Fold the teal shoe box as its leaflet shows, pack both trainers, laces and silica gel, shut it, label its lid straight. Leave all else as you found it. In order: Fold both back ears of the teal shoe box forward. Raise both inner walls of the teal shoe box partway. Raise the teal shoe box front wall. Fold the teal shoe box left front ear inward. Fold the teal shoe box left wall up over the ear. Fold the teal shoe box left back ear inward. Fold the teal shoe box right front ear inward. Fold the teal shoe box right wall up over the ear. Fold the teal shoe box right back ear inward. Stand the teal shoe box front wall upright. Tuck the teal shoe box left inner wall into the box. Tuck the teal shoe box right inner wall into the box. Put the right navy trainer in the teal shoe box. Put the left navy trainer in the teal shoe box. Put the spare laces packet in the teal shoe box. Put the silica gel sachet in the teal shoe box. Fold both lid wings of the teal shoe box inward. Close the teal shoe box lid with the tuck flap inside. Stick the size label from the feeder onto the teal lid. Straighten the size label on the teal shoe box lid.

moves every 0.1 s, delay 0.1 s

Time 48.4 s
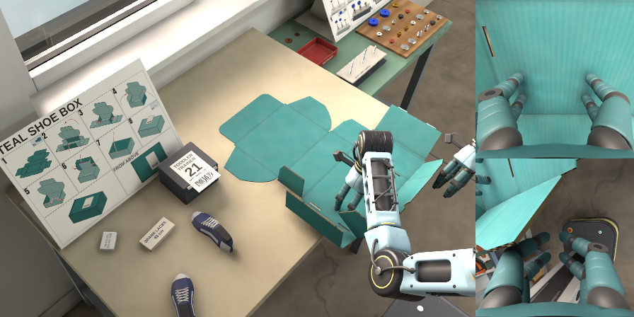C552 R642772439448577462561564546012t518486631i519514631m481514631r481486631e737708432 L578768427500600500569500572090t518553631i519447631m481447631r481553631e579719351

R492483527500497500500 Le498500499
R487481526500496500500 Lm500501501
R482479522500496500500
R477479517500496500500 Lm500502501
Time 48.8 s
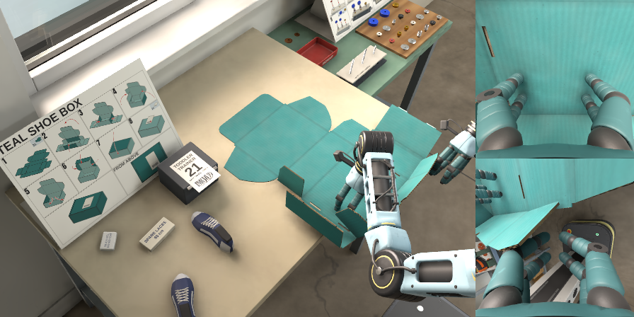C552 R639767448450577460560564548012t518486631i519514631m481514631r481486631e734708438 L578768427500600501569500572090t518553631i519446631m481446631r481553631e578719351

R473480512501496500500 Li500502501
R470482508500496500500 Lt501500500
R467484505500496500500t500500499
R466486504500497500500
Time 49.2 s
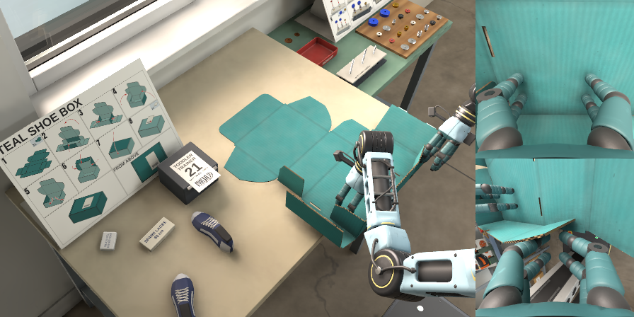C552 R631760452452577458557564551012t518486631i519514631m481514631r481486631e726711445 L578768427500600501569500572090t518553631i519446631m481446631r481553631e578719351

R465489502500497500500t501498500 Lm500503501
R464491500500496500500
R464493497500494500500t501497501
R465496493501492500500t500497501 Li500503500
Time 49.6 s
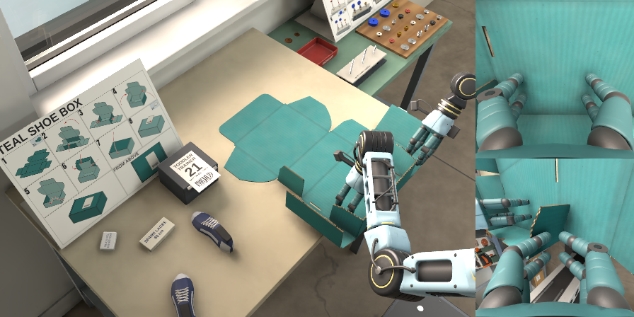C552 R619756453454577455555564553011t519487630i519514631m481514631r481486631e715715450 L579768427500600500569500572090t519553631i519446631m481446631r481552631e578719351

R467499487500491501500t500497501r500497501
R470503480500491501500t500500501r500492503 Lm500504501r500501501
R478507475500490500500t500501500r500492503 Li500503501
R486510471501490500500r500493502 Li500503501
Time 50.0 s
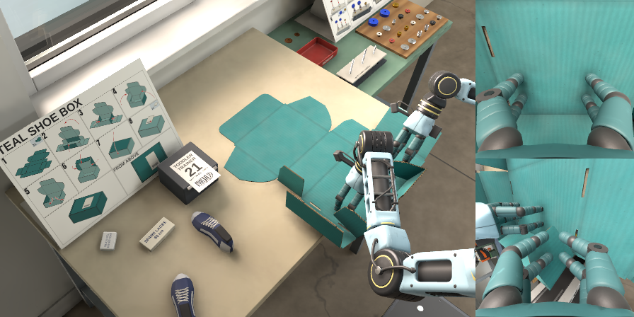C552 R607756450459576450549565559014t519484631i519514631m481514631r481489630e702717452 L578768427500600500569500572090t519553631i519447631m481447631r481553631e578719351

R493513470501489500500
R498514471500489500500 Lt500499500i500503501
R501511478500492500500
R502507487500495500500
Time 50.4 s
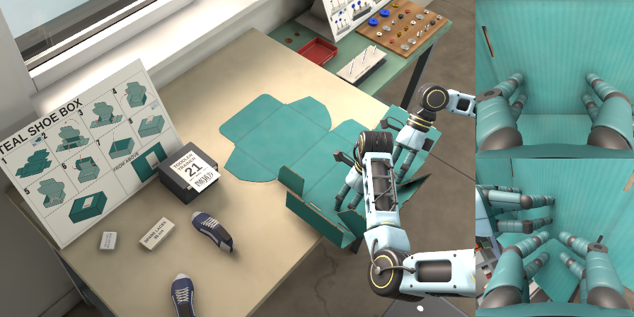C552 R604760439466577446541564565012t519485631i519514631m481514631r481483632e696720450 L578768427500600500569500572090t519553631i519447631m481447631r481553631e578719351

Rr500502500
Rr500503499 Lt499499501
Rm500501500
Li500503502
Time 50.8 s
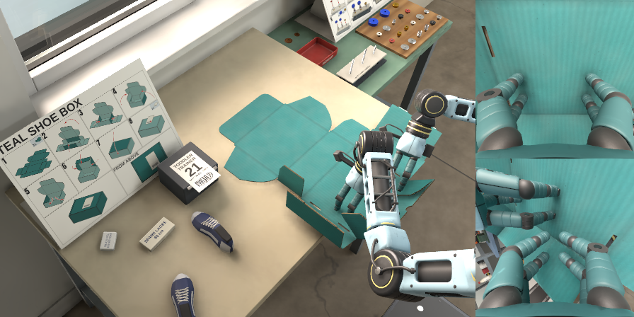C552 R605761436469577444538564567012t519485631i519514631m481514631r481484632e696720450 L578768427500600501569500572090t519553631i519447631m481447631r481553631e578719351

Lm500504501
R499498501
R498483511
R497465523 Lt500498500i500505501m500506501r500497500
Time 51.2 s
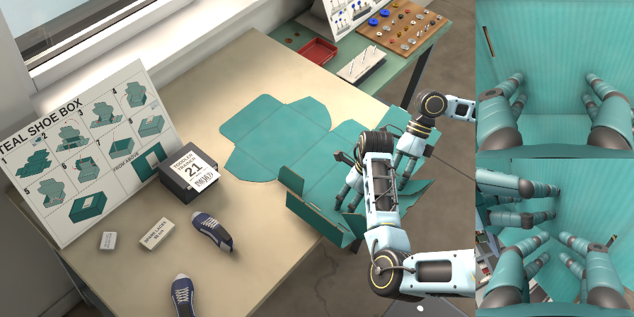C552 R605761436469577444538564567012t519485631i519514631m481514631r481485631e696720450 L578768427499600501569500572090t518553631i519447631m481447631r481553631e578719351

R503452531 Lt500494501i500510501m500510501r500491501
R511449533499501501500 Lt500490501i500516501m500516501r500485501
R522455534495503503500 Li500515501m500515501
R531465534490507507500 L500509498t500492501i500513501m500513501r500488501
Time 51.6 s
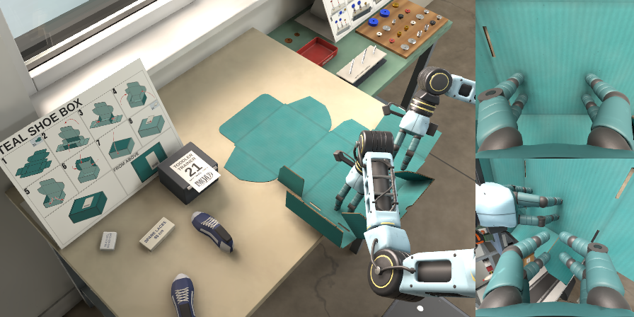C552 R606747445468577444538564567012t519485631i519514631m481515631r481485631e696716455 L578768427499600500569500572089t518552631i519448631m481448631r481552631e578719351

R543483525483513510500 Lt500496500i500507501m500507501r500493501
R553501513479518513500 Lt500498500i500504501m500504501r500496501
R557518500479521514500e569502448 Lt500499500i500503501m500502501r500498501
R556529493482522514500e560503435 Lt500501500i500502500m500501500r500499500
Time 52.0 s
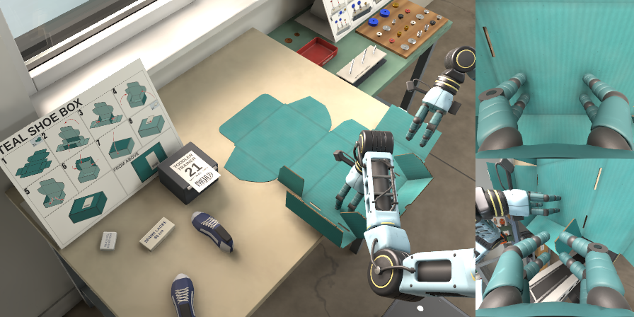C552 R619739455452562438538578549012t519485631i519514631m481515631r481485631e712714453 L578768427500600500569500572083t518549631i519450631m481451631r481549631e578719351

R550540491486522514500 Li500501500r500501500
R543548491489521514500 Lt500502500m500500501
R533556494493519512500 Li500499500m500499500
R525561496495515509500 Lr500501500
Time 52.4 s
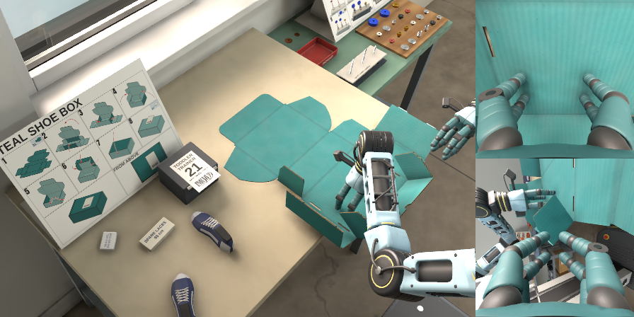C552 R637750453427540444532592524012t519485631i519514631m481515631r481485631e730715430 L578768427500600501569500572083t518550631i519450631m481451631r481549631e578719351

R516564499497512507500
R509561499497509505500 Lt500502500r500502500
R504543499
Lm500498500
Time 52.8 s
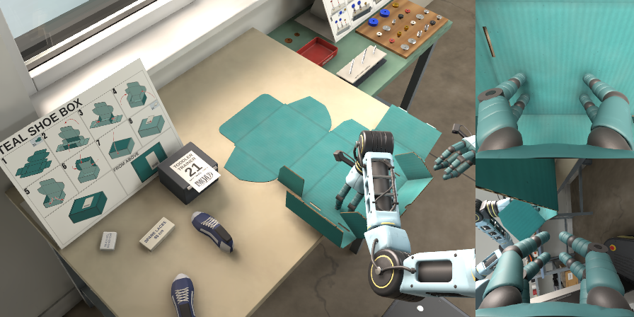C552 R644772452415527455524596513012t519485631i519514631m481515631r481485631e726720420 L578768427499600501569500572083t518549631i519450631m481451631r481549631e578719351

hold
hold
Li500498500
hold
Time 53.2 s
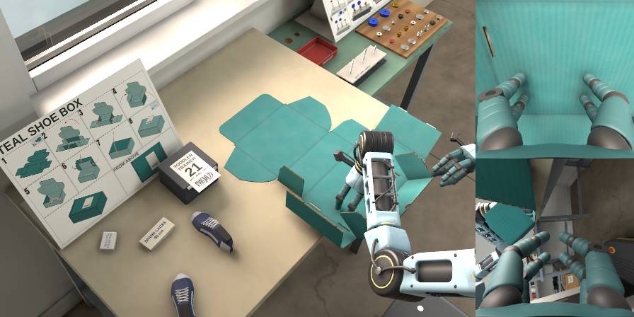C552 R644777452414527457524596512012t519485631i519514631m481515631r481485631e723721420 L578768427499600501569500572083t518550631i519450631m481451631r481549631e578719351

hold
R499501501
R499501502
hold
hold
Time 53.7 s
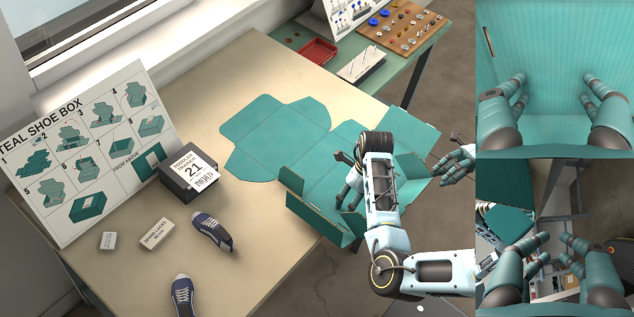C552 R644777453414527457524596513012t519485631i519514631m481515631r481485631e723721420 L578768427499600501569500572083t518550631i519450631m481450631r481549631e578719351

hold
R493507505
R487513510
R480512514
R477507516
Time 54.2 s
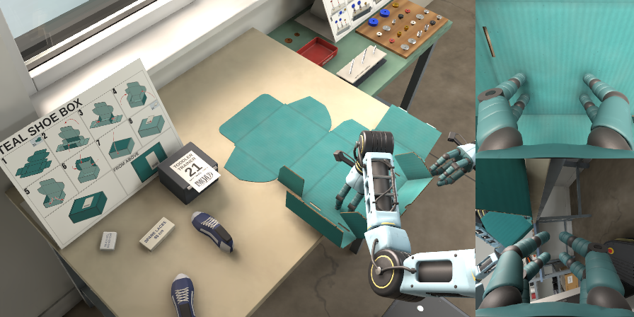C552 R643779454414527457524596512012t519485631i519514631m481515631r481485631e721722422 L578768427499600501569500572083t518550631i519450631m481450631r481549631e578719351

R475502517
R476498516
R482490510501500499500
R488480503501498498500
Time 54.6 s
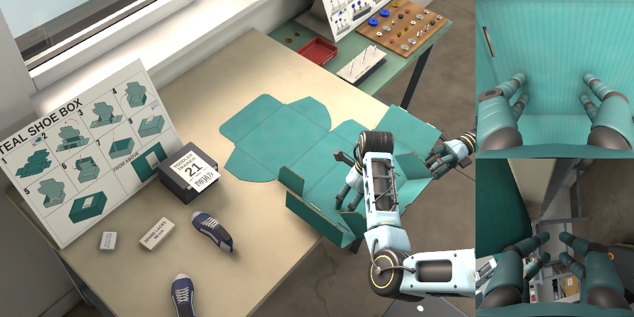C552 R634781460414527456524596512012t519485631i519514631m481515631r481485631e713724428 L578768427500600501569500572083t518550631i519450631m481450631r481549631e578719351

R493472497503494495500
R494467495505489492500t499500500
R491465494506485490500
R489466492507484489500
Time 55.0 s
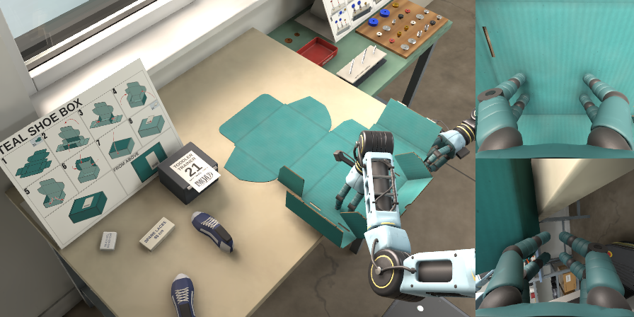C552 R631772460418533452528594517011t519487631i519514631m481515631r481485631e716723430 L578768427500600501569500572083t518550631i519450631m481450631r481549631e578719351

R486469490508484489500t500498501
R484471487508485490500
R481475482509489490500
R479478479509494490500
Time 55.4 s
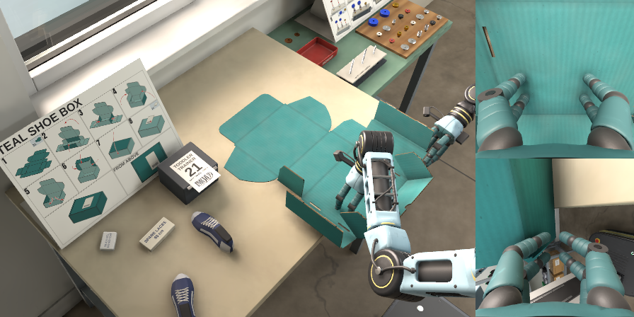C552 R628761457434548442536588532011t518486631i519514631m481515631r481485631e718719438 L578768427500600501569500572083t518550631i519450631m481450631r481549631e578719351

R482485482507498493500t500498500
R488491489
R495497495t500497501
Rt500496501
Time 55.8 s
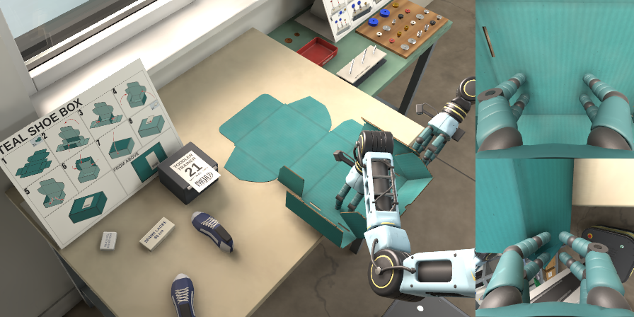C552 R622756451442559444542581541011t518487630i519514631m481515631r481485631e717718441 L578768427500600501569500572083t518550631i519450631m481450631r481549631e578719351

hold
Rt501496501
hold
R501500502t501490501i500507500m500506500r500494500
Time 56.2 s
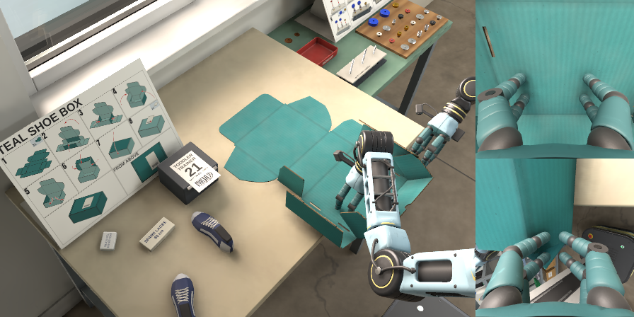C552 R622756451442559443542581541012t518486631i519514631m481515631r481485631e718718441 L578768427500600501569500572083t518550631i519450631m481450631r481549631e578719351

R513500514t500476500i500519500m500518500r500482500
R526500528t500472499i500519500m500518500r500481500
R536500539t500476498m500514500r500486500
R535500544t500485498
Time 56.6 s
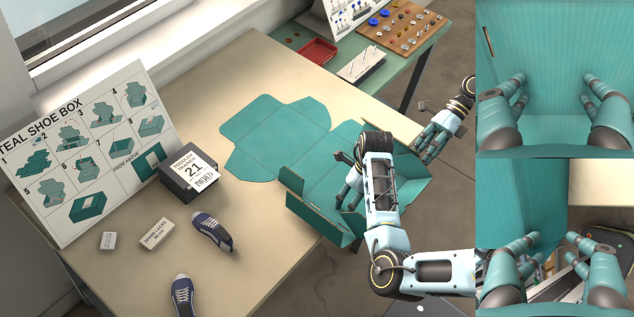C552 R626756455442559444542581541045t519467631i519528632m481527631r481472631e719717442 L578768427500600501569500572083t518550631i519450631m481450631r481549631e578719351

R518501549501501498500t500496499
R498501552502502497500t499504501
R479500551503503497500t499510502
R468498549504504497500t500510501
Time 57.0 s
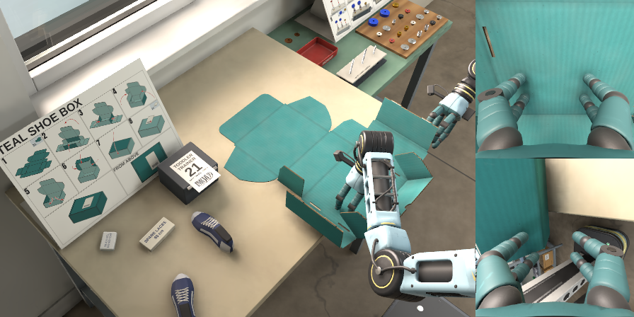C552 R634756472442559444543581541062t519455630i519534631m481534631r481466631e718714448 L578768427500600501569500572083t518550631i519450631m481450631r481549631e578719351

R463497547505505496500
R460496545505506495500t500504500
R458496544504506495500
R455496540504506495500
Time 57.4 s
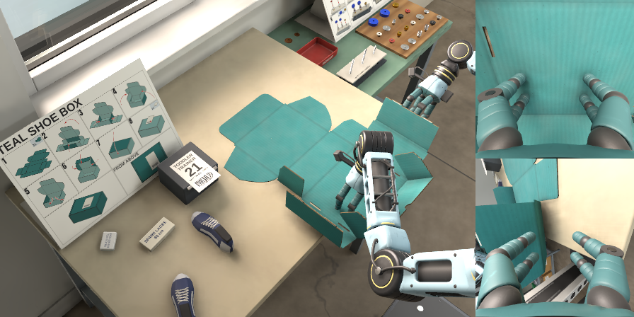C552 R622755489442564449548577542053t519465631i519534631m481534631r481466631e702712459 L578768427500600501569500572083t518550631i519450631m481450631r481549631e578719351

R451495533504505495500
R446493522504505495500
R443492507
R445492495503502498500
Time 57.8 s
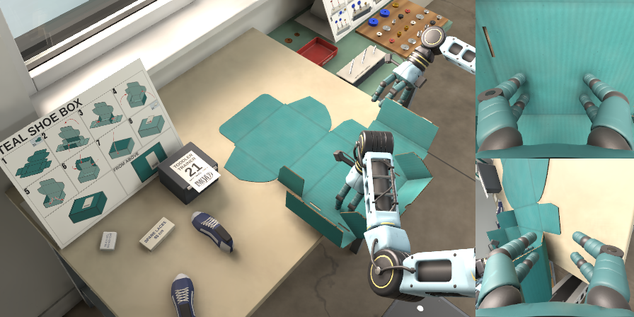C552 R605754501443568455554573541052t518466631i519534631m481534631r481466631e683706466 L578768427500600501569500572083t518550631i519450631m481450631r481549631e578719351

R461494492503501499500
R480497495
hold
hold
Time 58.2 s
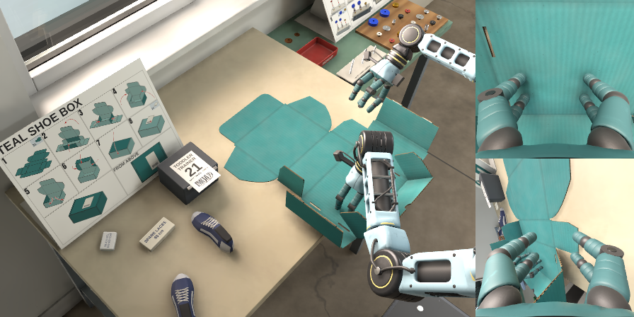C552 R591752500443570457556571542052t518466631i519534631m481534631r481466631e672703466 L578768427500600501569500572084t518550631i519450631m481450631r481549631e578719351

hold
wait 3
R499500498
hold
hold
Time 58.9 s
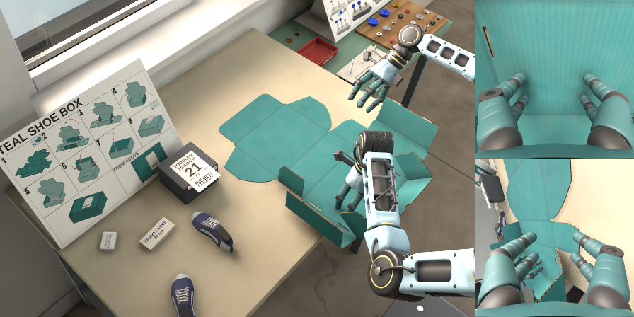C552 R591752500443571458556571542052t518466631i519534631m481534631r481466631e672703466 L578768427500600501569500572084t518550631i519450631m481450631r481549631e578719351

hold
R500505500 L500509497502499503500
R500511500 L500509497505499505500t500503499i500498500m500497500r500503500
R500514499 L500509497507500507500t500504499i500496500m500496500r500505500
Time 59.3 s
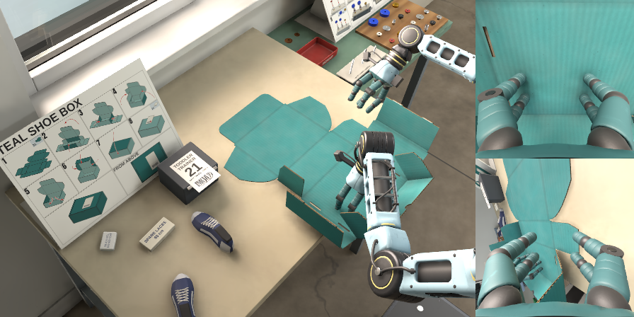C552 R591753500443570458556571542052t518466631i519534631m481534631r481466631e672703466 L578768427498600502569500573084t518550631i519450631m481450631r481549631e578719350

R499515499 L500509497507500508500t500504500i500495500m500495500
R499514500 L500509497508500508500r500506500
R499512500 L500509497508499508500i500495500m500495500r500507500
R499511500 L500510497507499508500i500494500m500496500r500508500
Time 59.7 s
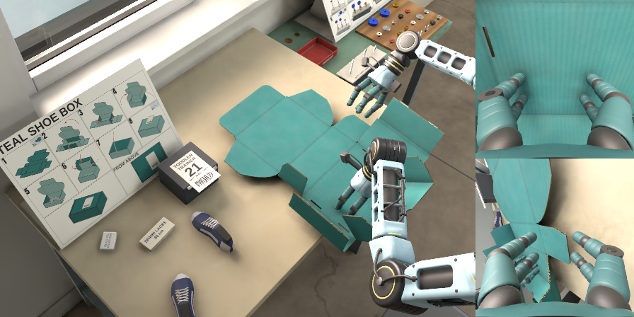C552 R591758499443570458556571542052t518466631i519534631m481534631r481466631e669702465 L579768427489599511569500572089t518554631i519449631m481448631r481550631e578721346

R498510498 L499510498507499507500i500494500m500495500r500509500
R492508492 L499510498505500505500i500494500r500509500
R484505485 Li500493500r500510500
R479503480 Li500494499r500509499
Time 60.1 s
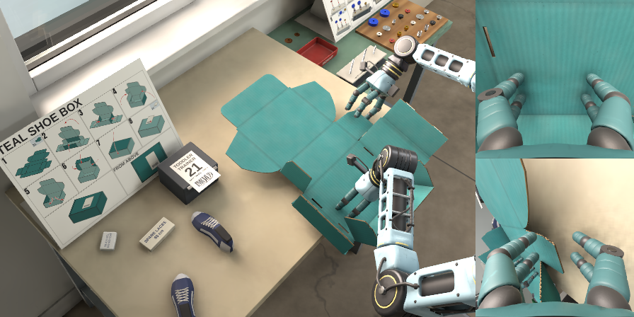C552 R589761498443570458556571542052t518466631i519534631m481534631r481466631e667702465 L579768426481596519569499572092t518554631i519447631m481444631r481553631e579722341

R479502479 L497509500499499500500i500494499m500500501
R485501485 L497509500496499497500r500507499
L497508500494499494500
R497500497 L497508501492499492500
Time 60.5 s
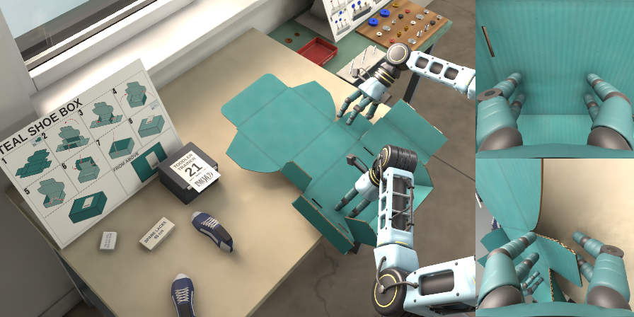C552 R583762491443571458557571542052t518466631i519534631m481534631r481466631e666705462 L579768427482597517569500572096t518555631i519443631m481444631r481558631e579722342

R499499499 L497508500492500491500t501499500i500500501m500501500r500501500
R500498498 L497508500492500491500t501495501i500509502m500507502r500492502
R500497497 L497508499493500492500t501492501i500515502m500513502r500485502
R499495496 L497508499493499493500t500490501i500517502m500515502r500484502
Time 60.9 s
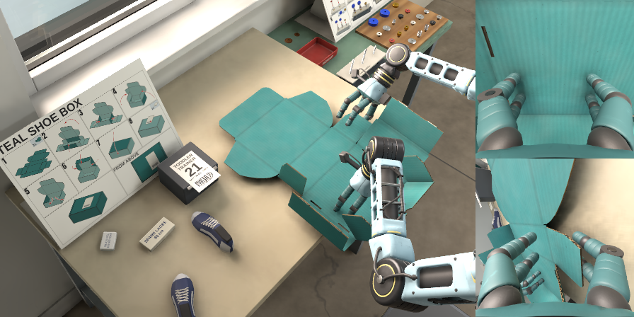C552 R583762491443571458556571542052t518466631i519534631m481535631r481466631e666705461 L579768427493600507569500572096t518554631i519442631m481443631r481559631e579721347

R497491494501499499500 L498508499494499494500t500491501i500515502m500514502r500486502
R494484491501498498500m500499499 Lt500495501i500511501m500511501r500489501
R490477488502496497500 L499509499498500498500t500498501i500507501m500507501r500492501
R485475483502496497500 L499509498499500499500t500500501i500505501m500504501r500495501
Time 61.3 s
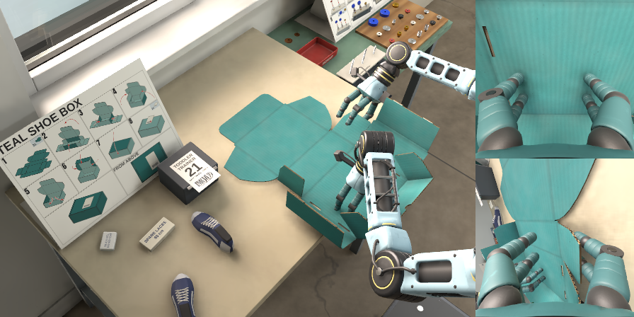C552 R582758489445572458557570544052t518466631i519534631m481536631r481466631e668706461 L578768427499600501569500573087t518551631i519447631m481448631r481553631e579720351

R481477479503495496500 Lt500501500i500503500m500502500r500497500
R478484476502496496500m500496500 Li500502500m500501500r500498500
R476490475502495496500 Lt500502500i500501500r500499500
R476497474502496497500m500495500 Lm500500501
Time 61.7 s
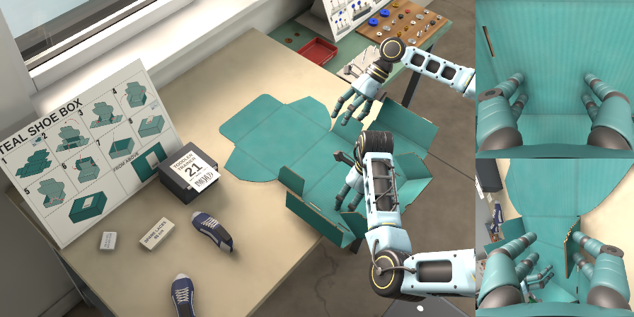C552 R575751482450576458557565549052t518466631i519534631m481536631r481466631e665706461 L578768427500600501569500573087t518551631i519447631m481448631r481553631e579719351

R476504474503496497500 Li500500501
R477511475503496497500m500496500 Lt500503500
R478517477503496497500 Lm500499500r500500501
R481523480503496497500m500497500
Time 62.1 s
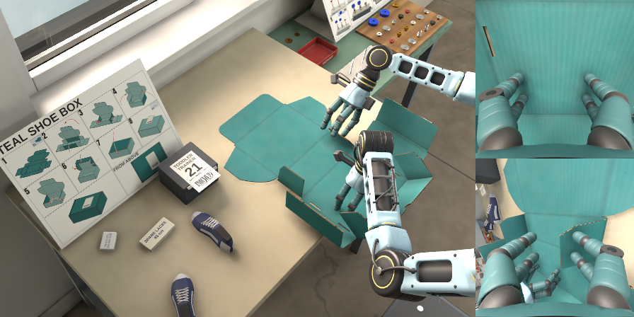C552 R567752473456579457557561554052t518466631i519534631m481534631r481466631e658704458 L578768427499600500569500573087t518551631i519447632m481448631r481553631e579719351

R485526484503496497500 Li500499500
R491521489503497498500m500499500
R495513494502498499500m500502500
R498506498
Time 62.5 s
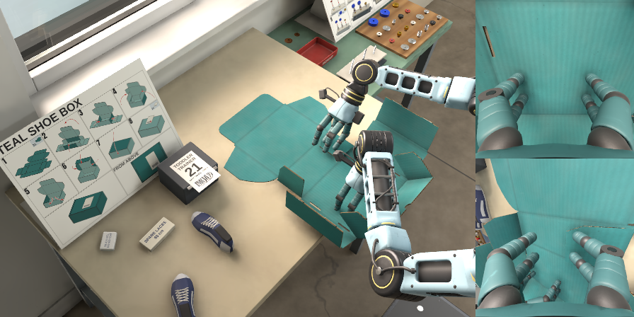C552 R563760467460582458556558559052t518466631i519534631m481532631r481466631e650701454 L578768427500600500569500573090t518553631i519447631m481448631r481553631e579719351

hold
Rm500502500 Lr500501500
Ri500502500
Rm500503501
R500498500t500506500i500495501m500496501r500506500
R505481505t500511500i500490501r500511500
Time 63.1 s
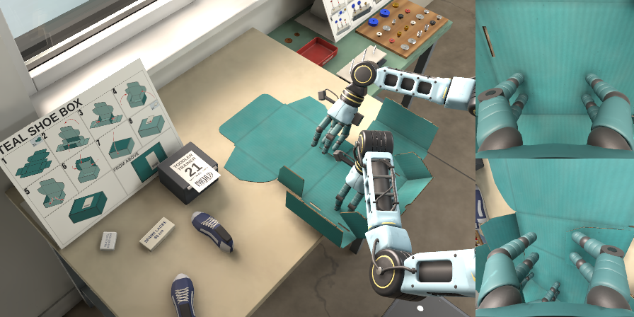C552 R562761467461582459556557560050t518466631i519533631m481532631r481466631e649701453 L578768427500600500569500573090t518554631i519447631m481448631r481553631e579719351

R511460511m500495500r500511500e520502517
R515445516t500505500i500495500m500494500r500505500 L499509499
R515443519502500500500t500502500i500497500m500494500r500503500 L498509499
R504456530511501499500t500504499i500493498m500493498r500506498 L497510500
